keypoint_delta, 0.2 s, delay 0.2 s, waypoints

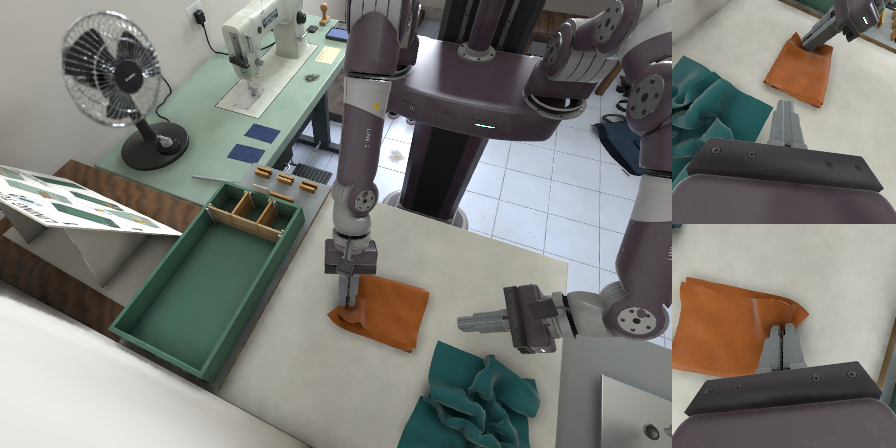R -3 636 236, -8 86 -50, -100 -9 -1, 7. L 206 589 166, -80 59 9, 10 -1 99, 0. Base. Camera 657, -3 84 54, 100 4 0

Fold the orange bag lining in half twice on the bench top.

R487501501523499502533506502 L500500499500501505499501496 B500500500
